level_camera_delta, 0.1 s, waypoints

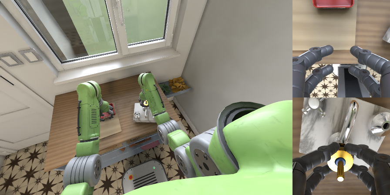R 0 689 449, 0 100 0, -96 0 -29, 6, tips 21 -9 143, 18 12 145, -18 16 145, -18 -19 146. L -254 617 306, 0 100 0, 95 0 32, 26, tips 18 21 147, 18 -21 147, -18 -21 147, -18 21 147. Base. Camera 807, 0 80 59, 100 0 0

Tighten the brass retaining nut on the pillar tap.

R500499502500602500494t497527482i500458467m500455467r500547468 L500500499500500500501t500500500i500500501m500500500r500499499 B499501500
